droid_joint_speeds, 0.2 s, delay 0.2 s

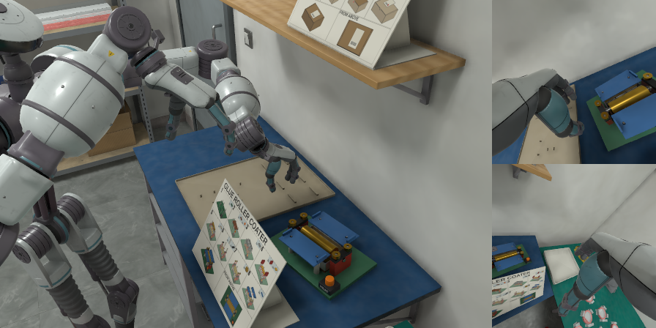R joints 105 38 -60 109 70 -106 61, 637 -106 646, 0 0 -100, 100 0 0, 119, tips 21 -14 152, 30 130 154, 6 130 155. L joints 93 53 -97 108 51 -98 117, 672 317 241, -1 0 -100, -50 -86 0, 58, tips 21 -19 153, 30 -97 155, 6 -97 155. Torso joints 562. Base. Camera 1058 -808 1118, -34 76 -56, 92 38 -6

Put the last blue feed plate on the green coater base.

done
